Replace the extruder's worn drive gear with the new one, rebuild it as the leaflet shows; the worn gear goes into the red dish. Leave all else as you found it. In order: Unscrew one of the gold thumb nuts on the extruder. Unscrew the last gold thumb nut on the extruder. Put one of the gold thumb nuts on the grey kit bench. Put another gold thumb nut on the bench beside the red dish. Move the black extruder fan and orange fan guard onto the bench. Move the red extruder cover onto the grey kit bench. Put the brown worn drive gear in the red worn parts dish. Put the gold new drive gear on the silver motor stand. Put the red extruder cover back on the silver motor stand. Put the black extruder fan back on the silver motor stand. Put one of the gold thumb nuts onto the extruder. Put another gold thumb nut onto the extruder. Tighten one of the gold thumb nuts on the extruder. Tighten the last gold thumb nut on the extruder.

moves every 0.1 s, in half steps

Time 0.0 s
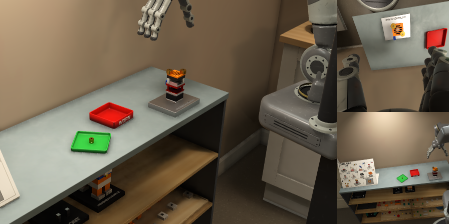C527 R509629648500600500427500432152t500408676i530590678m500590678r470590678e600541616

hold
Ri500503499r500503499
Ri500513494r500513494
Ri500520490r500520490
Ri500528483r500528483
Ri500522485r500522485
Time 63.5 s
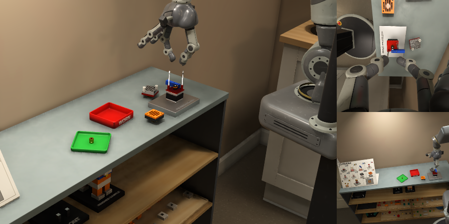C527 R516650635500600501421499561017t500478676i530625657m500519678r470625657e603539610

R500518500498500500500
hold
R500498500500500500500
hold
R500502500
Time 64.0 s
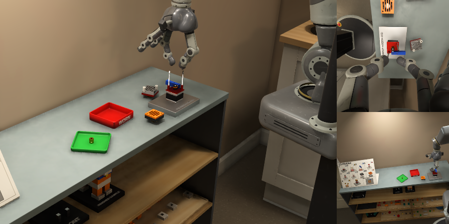C527 R516652634500600500421500562017t500478676i530625657m500519678r470625657e602540611

R500514500
R502530500
R500546500
R500558500500502500500
R500558500
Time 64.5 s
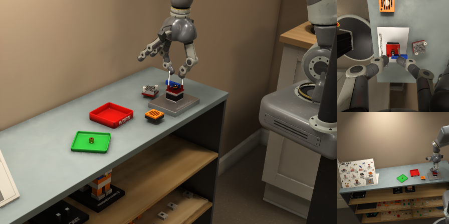C527 R516662634500600500422500562017t500478676i530625657m500519678r470625657e598541613

R502552500
R502538500
R500524502
R500512500
R502504500
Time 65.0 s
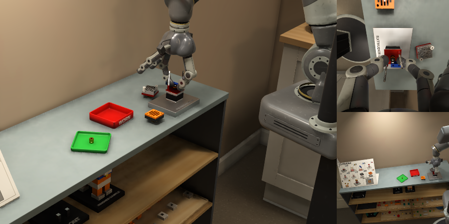C527 R516671634500600500422500562017t500478676i530625657m500519678r470625657e593543616

hold
Rt500505500m500496500
Rm500495500
Rt500505500m500494500
Rt500501500m500494500
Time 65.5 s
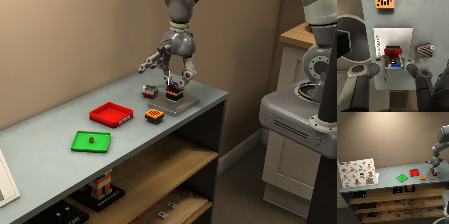C527 R517671634500600500422500562011t500482676i530625657m500516679r470625657e593542615

Rt500502499i500499501m500496498r500499501
Rt500503498i500494505m500495497r500495504
Rt500506498i500493506m500494497r500493506
R500500500t500505499i500492506m500494498r500493506
Ri500492506r500492506
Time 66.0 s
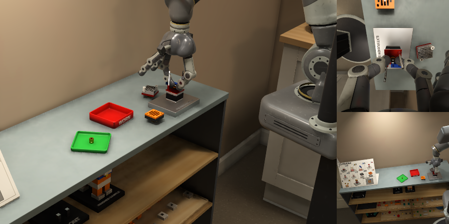C527 R516671634500600500422500562009t500483676i530618662m500515678r470619662e593543616

hold
Ri500495504
Rr500497502
R500496500
R500492500
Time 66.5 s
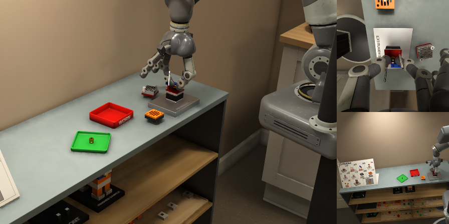C527 R516671634500600500422500562009t500483676i530611668m500515678r470612667e593542615

R500488500
R500486502
R500486500
R500482500
R500468500
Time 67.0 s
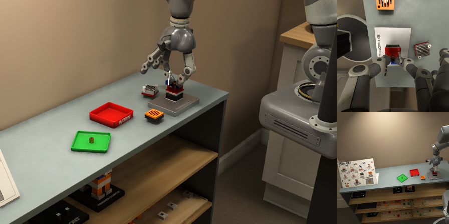C527 R516667634500600500422500562009t500483676i530611668m500515678r470611667e595542614

R500454500
R500444500
R500440500
R494442494
R483452489
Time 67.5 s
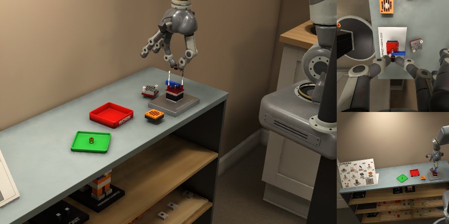C527 R516652634500600500422500562009t500483676i530611668m500515678r470611667e602540611

R464478479
R445504468
R435520461
R430524457
R430524455
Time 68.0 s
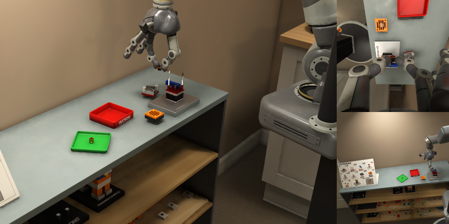C527 R501652625501600500422500562009t500483676i530611668m500515678r470611667e590543613

R430526457
R430526457
R430524457
R430524457i500499500r500498501
R430526457m500493498
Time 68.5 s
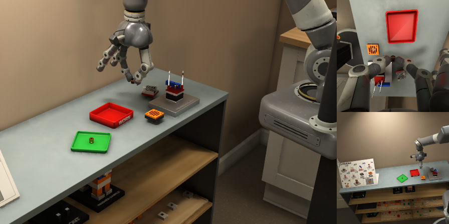C527 R481659613501600500422501562009t500483676i530610668m500515678r470611668e572552614

R433530461t500504498i500498501r500498501
R441536465
R462542477
R483544489
R494536498
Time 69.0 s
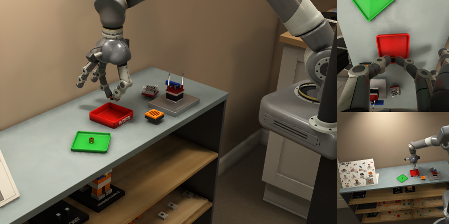C527 R469670605501600500422501562008t500483676i530609669m500515679r470609669e558562612

R498524500
R502510500
Ri500501499m500494498r500501500
hold
R500500500
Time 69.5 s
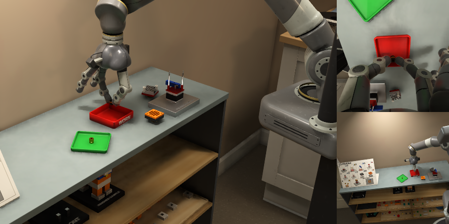C527 R468673605500600500422500562008t500483676i530609668m500515679r470610668e558562613

R500502500
R500514500
R498526498
R498538498
R498540498
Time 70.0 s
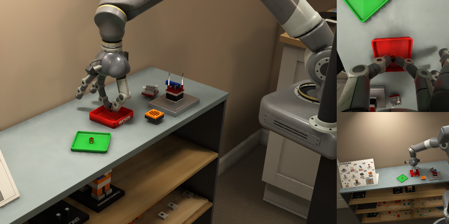C527 R468680604500600500422500562008t500483676i530609668m500515679r470610668e556564613

R500534500
R500524500
R500512500
hold
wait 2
Rt500502500m500497499
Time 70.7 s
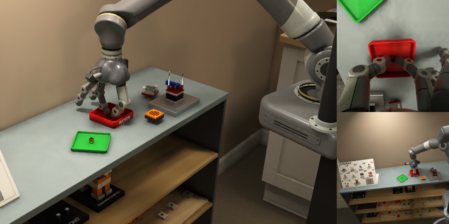C527 R468684604500600500422500562008t500483676i530609668m500515679r470610669e553567613

Rt500499500m500499500
Rt500498500m500502500
Rt500497500m500503500
Rt500497500m500504500
Ri500501499r500501499
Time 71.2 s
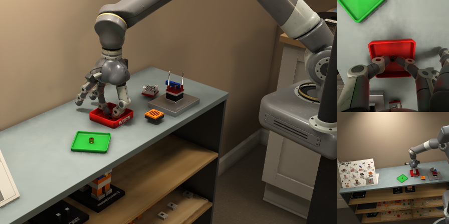C527 R468684604500600500422500562014t500480676i530609668m500518679r470610669e553566613

Ri500508495r500508495
Ri500510493m500500499r500511492
Ri500510493r500511491
Ri500508494r500507494
R500490500r500505496
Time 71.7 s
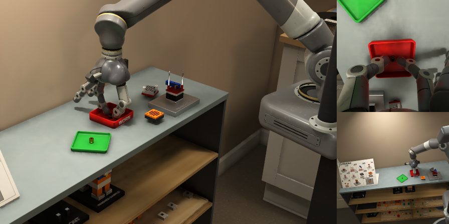C527 R468684604500600500422500562017t500479676i530621660m500519678r470621660e553566613

R500472500i500503497
R497456486
R491448461i500501499
R482454429i500505496
R474470402i500505496
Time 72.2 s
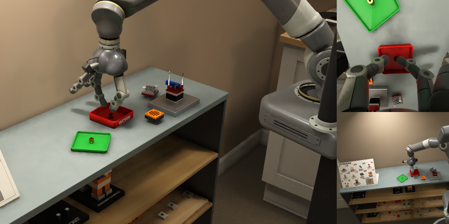C527 R466673596500600500422500562017t500479676i530622659m500519678r470624657e555564609

R471482388i500502498
R471486386
R474498402i500500499
R482518427
R488532455i500504496
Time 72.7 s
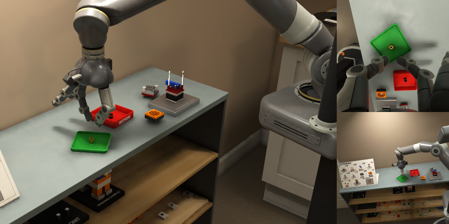C527 R459672568501600501422500562017t500479676i530621660m500519678r470624657e548572596

R495532482
R498522498i500505496
R500510502i500505496
Ri500503497
hold
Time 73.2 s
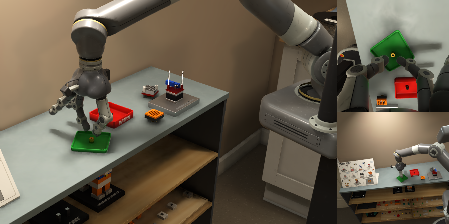C527 R458677566500600500422500562017t500479676i530624657m500519678r470624657e546574594

hold
R500508502i500503497
R500518502
R500526502
R500528502
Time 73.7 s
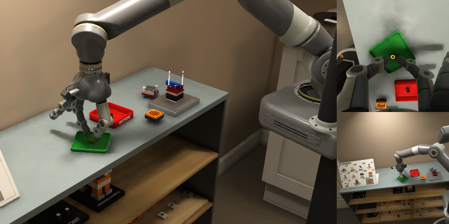C527 R458681566500600500422500562017t500479676i530622659m500519678r470624657e545575594

R500522500
R502516500
R502508500
hold
Rt500505500i500503497m500496500
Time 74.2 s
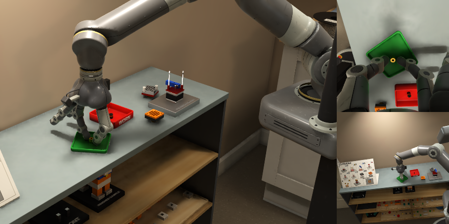C527 R458685566500600500422500562017t500479676i530622659m500519678r470624657e544577594

Rm500495500
Rt500506500m500495500
Rt500506500i500503497m500495500
Rt500503499i500502498m500496498r500499501
Ri500499500m500495497r500497503
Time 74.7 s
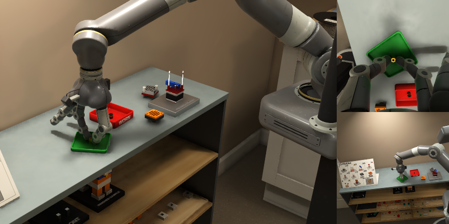C527 R458685566500600500422500562009t500484677i530621660m500516679r470624657e545577595

Ri500498501r500495504
Ri500499501m500496498r500495504
Ri500501499m500496499r500496503
Rr500494504
hold
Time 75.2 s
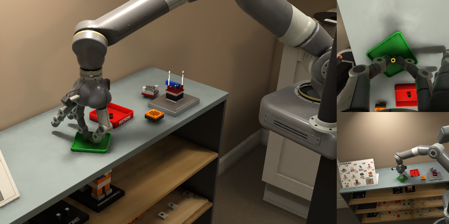C527 R458685566500600500422500562009t500484676i530617664m500516678r470617663e544577595

R500498500i500498501r500494504
R500488500i500496503
R500476502
R504460506i500496503
R511448513
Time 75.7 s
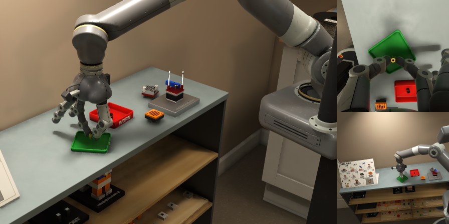C527 R458680566500600500422500562009t500484676i530613666m500516678r470612667e546574595

R526450530
R542462549
R551470558
R553472560
R553474560
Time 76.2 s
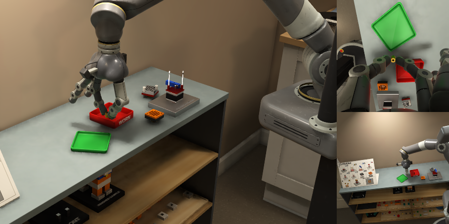C527 R470669579499600500422499562009t500484676i530612667m500516678r470612667e558561602

R553474562
R553474564498500498500
R553474562
R553476562
R553476560
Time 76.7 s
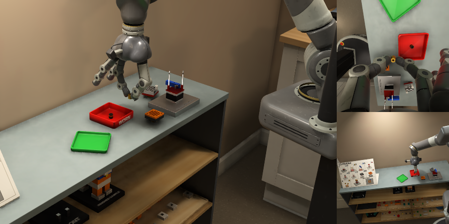C527 R484662597499600499422500562009t500484676i530612667m500516678r470612667e573550608

R553474562
R553474562
R553474562
R553474562
R553474562
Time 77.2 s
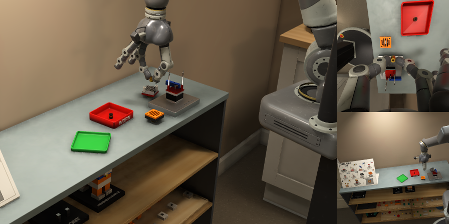C527 R499655614499600499422500562009t500484676i530612667m500516678r470612667e589543611

R553476562500500498500
R553476560
R551478558
R544486553
R536500543
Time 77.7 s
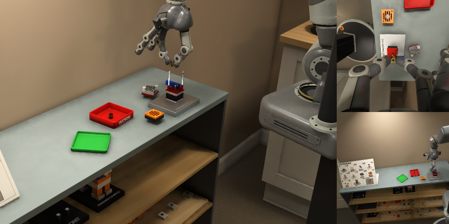C527 R513649631499600498422501562009t500484676i530612667m500516678r470612667e601540610

R522528528
R511550513
R504558506
R500550502500500500500
R500536500
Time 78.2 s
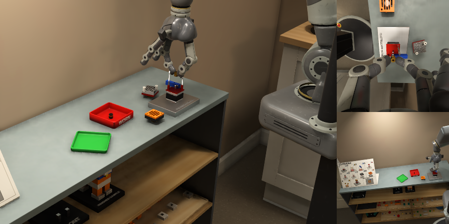C527 R516661635501600498422502562009t500484676i530612667m500516678r470612667e598541613

R500524500
hold
R502502500
hold
R500500500
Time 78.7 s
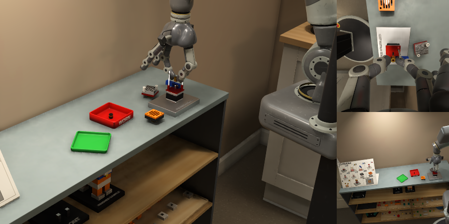C527 R517664635500600498422501562009t500484676i530612667m500516678r470612667e596541614

hold
R500508498500500502500
R500514498502500502500
R500514500
R500512500
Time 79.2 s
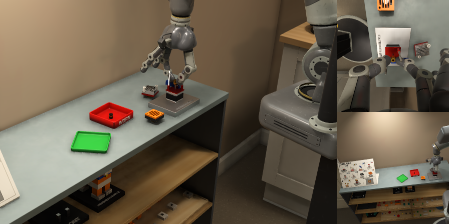C527 R516667634500600499422500562009t500484676i530612667m500516678r470612667e596541614

R500510500
R500510500
R502512500
R502514500
R500512500
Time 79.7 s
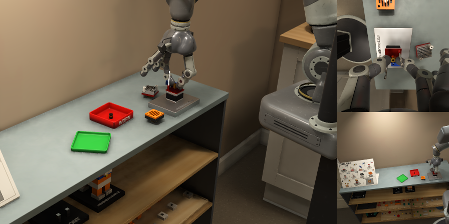C527 R517670634500600499422500562009t500484676i530612667m500516678r470612667e594542615

R500510500
hold
R500502502
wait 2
Rt500502499m500497499
Rt500501500m500499500
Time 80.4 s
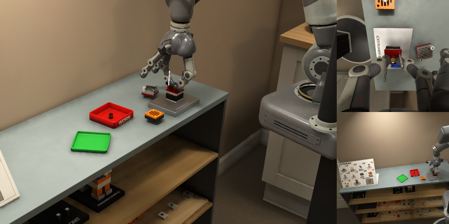C527 R516671634499600499422500562009t500483676i530612667m500516678r470612667e593542615

Rt500499500m500501500
Rt500498500m500502500
Rt500496500m500504500
hold
hold
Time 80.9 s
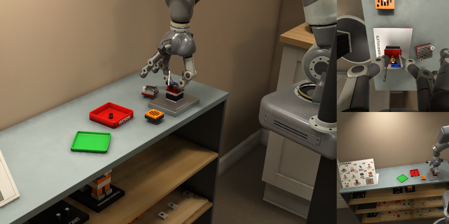C527 R516671634499600499422500562015t500480676i530612667m500519678r470612667e593542615

Rm500502500
Rt500499500
Rm500502500
R500496500
R500482500
R500462500
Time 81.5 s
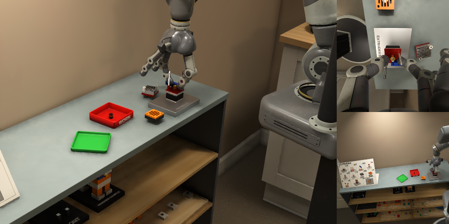C527 R516669634499600499422500562019t500479676i530612667m500521678r470612667e594542614

R502438500i500502498m500499500r500502498
R502422500t500495500i500507494m500503500r500507495
R498420500500496500500t500487499i500510492m500511500r500510493
R494430502500488500500t500484499i500509493m500515500r500509493
R487464509500466498500i500506495r500506495
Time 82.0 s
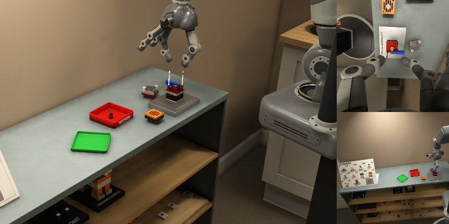C527 R516649635498600500417499556041t500467676i530621660m500532678r470621660e603539610

R479498514500446498500i500504497r500504497
R473520518500434500500
R473526520500428502500
R473528520502426502500
R472528520502426502500
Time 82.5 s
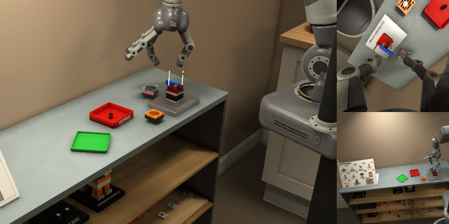C527 R508655640499600499400499492050t500462675i530624657m500536678r470625657e596542615

R472528520500426502500
R472526520500426502500
R472526520500426502500
R472526520500426502500
R473528520500426502500
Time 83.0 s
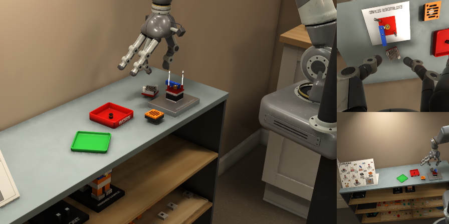C527 R500663646499600498431497427050t500462675i530624657m500536678r470624657e587547624

R473530520500430502500
R477538516500444502500
R485548511500462502500
R494544506500480502500
R498532500
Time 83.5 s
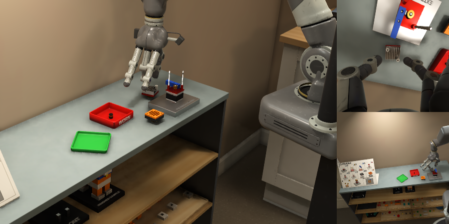C527 R496674649499600497465497407050t500462675i530624657m500536678r470624657e579552632

R500516500
hold
hold
hold
R500510498
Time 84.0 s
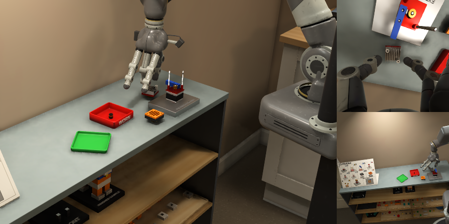C527 R496675649498600497464497407050t500462675i530624657m500536678r470624657e579553633

R500524498
R500538500
R502542500
R502534500
R500522500
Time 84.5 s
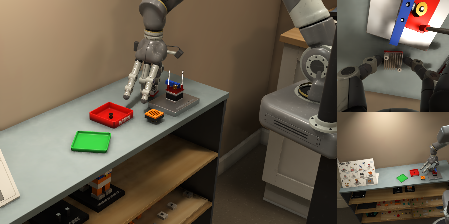C527 R496685649499600497464497407050t500462675i530624657m500536678r470624657e575556635

R500510500
hold
hold
Rt500503500m500496500
Rt500504500m500495500
Rm500495500
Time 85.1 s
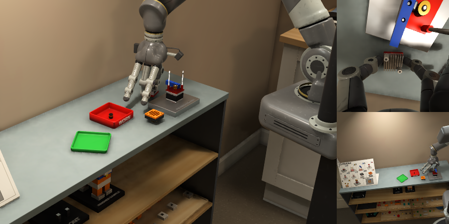C527 R496685649499600497464497407044t500465675i530624657m500532678r470624657e574556635

Rt500504500m500495500
Rt500504500m500495500
Rt500500501m500499500
Rt500502499i500498502m500495498r500499501
Rt500505499i500493506m500491497r500495505
Rr500491508
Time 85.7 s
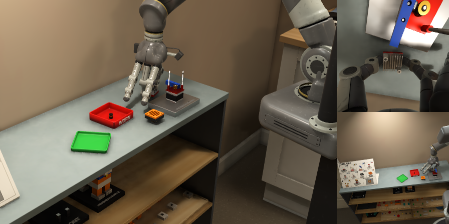C527 R496685649499600497464497407040t500466676i530621661m500529678r470621660e574556635

Rt500506499i500492506
Ri500492506m500492498r500492506
Ri500492506r500492506
Ri500492505r500492505
R500496500i500492505r500493504
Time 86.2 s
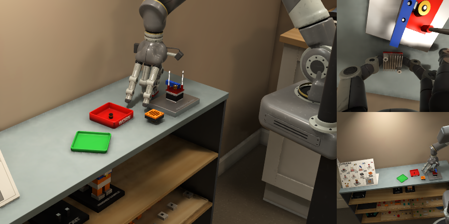C527 R496685649499600497464497407039t500467676i530608670m500530678r470608670e574556635

R500484500i500493504
R500468500i500492504r500494503
R502452498r500493504
R504442498500502500500i500494503r500493504
R509440493500504498500i500494503r500494503
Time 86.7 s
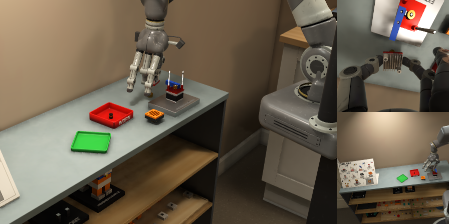C527 R497674648498600497463497407039t500467676i530599675m500530678r470599675e579553633

R517440489500506498500
R528436480500512500500
R542432469500516498500r500498501
R551430462502518498500
R553434462502520498500
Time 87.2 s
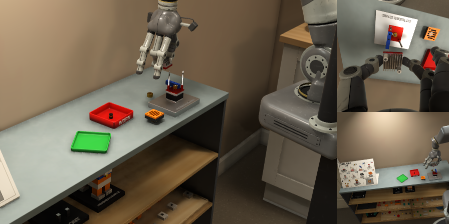C527 R507655641498600498451498413039t500467676i530595676m500530678r470596676e593544622

R551442464500520498500
R542456469498518498500
R530488478500512498500
R521518486500508498500
R509530493
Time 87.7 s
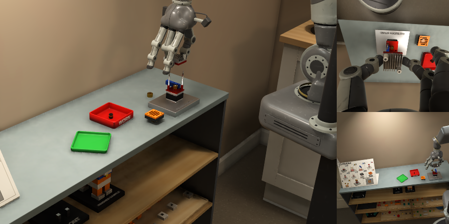C527 R516651634498600499440498420039t500467676i530595676m500530678r470595676e604539612

R502526500
R500514500
hold
hold
hold
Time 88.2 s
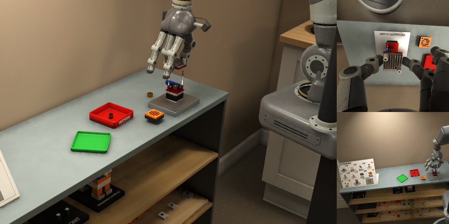C527 R516654634499600499440498420039t500467676i530595676m500530678r470595676e603540613

R500508502500498498500
R498516502
R498518502
R500512500
R500508500
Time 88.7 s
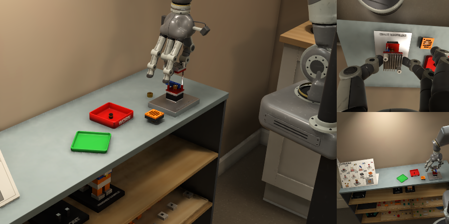C527 R516657634500600498441499419039t500467676i530595676m500530678r470595676e600540615

R500508500
R500510500
R500510500
R500512500
R500512500
